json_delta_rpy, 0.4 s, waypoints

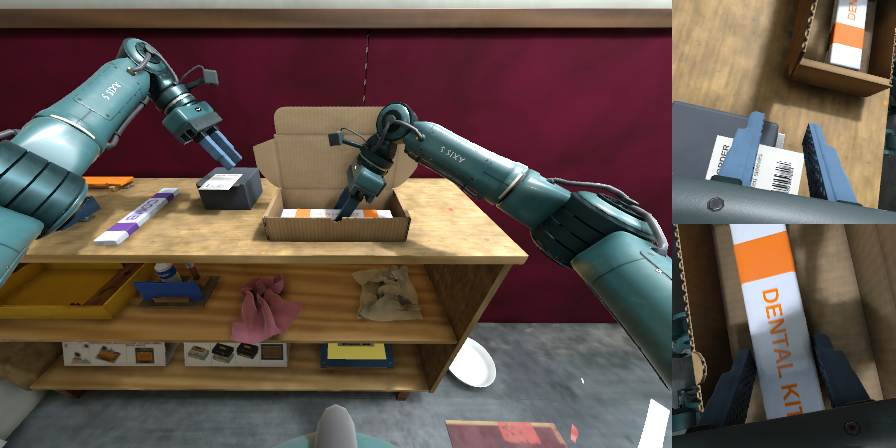R 539 -8 37, -2 49 -87, 100 1 -2, 48. L 612 233 132, 0 -56 -83, -100 0 0, 33. Base. Head 0 34. Camera 118 0 297, 83 0 -56, 0 -100 0

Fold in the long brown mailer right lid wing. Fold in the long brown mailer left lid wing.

{"right": {"position": {"x": -0.1, "y": -1.1, "z": 1.2}, "rotation": {"roll": -0.1, "pitch": -0.1, "yaw": 0.0}, "grip": 0.52}, "left": {"position": {"x": -0.1, "y": -0.1, "z": 0.0}}, "base": {"forward": 0.7, "left": 0.1, "turn_left": 0.0}}
